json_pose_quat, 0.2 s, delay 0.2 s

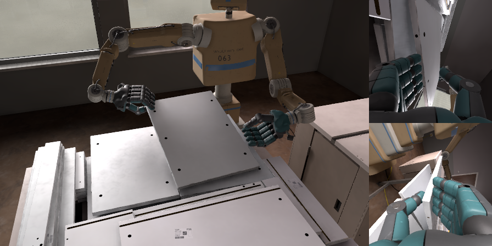R 251 -509 945, 18 94 -28, 26 23 94, 14, tips 0 -24 180, 43 16 183, 14 16 183, -14 16 183, -43 16 183. L 574 -112 908, -14 -96 -26, 19 -28 94, 46, tips 0 38 180, 43 -34 183, 14 -34 183, -14 -34 183, -43 -34 183. Camera 1590 -705 1683, -81 23 -54, 28 96 -1
{"right": {"position": [0.251, -0.509, 0.945], "rotation": [0.008, -0.159, -0.785, -0.599], "gripper": 0.014, "thumb": [0.000, -0.024, 0.180], "index": [0.043, 0.016, 0.183], "middle": [0.014, 0.016, 0.183], "ring": [-0.014, 0.016, 0.183], "little": [-0.043, 0.016, 0.183]}, "left": {"position": [0.574, -0.112, 0.908], "rotation": [0.598, 0.793, 0.035, -0.112], "gripper": 0.046, "thumb": [0.000, 0.038, 0.180], "index": [0.043, -0.034, 0.183], "middle": [0.014, -0.034, 0.183], "ring": [-0.014, -0.034, 0.183], "little": [-0.043, -0.034, 0.183]}}

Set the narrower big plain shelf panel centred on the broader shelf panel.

{"right": {"position": [0.263, -0.509, 0.985], "rotation": [0.044, -0.186, -0.785, -0.589], "gripper": 0.000, "thumb": [0.000, 0.000, 0.171], "index": [0.043, 0.008, 0.180], "middle": [0.014, 0.008, 0.180], "ring": [-0.014, 0.008, 0.180], "little": [-0.043, 0.008, 0.180]}, "left": {"position": [0.579, -0.114, 0.902], "rotation": [0.598, 0.787, 0.060, -0.141], "thumb": [0.000, 0.037, 0.180], "index": [0.043, -0.035, 0.184], "middle": [0.014, -0.035, 0.184], "ring": [-0.014, -0.035, 0.184], "little": [-0.043, -0.035, 0.184]}}
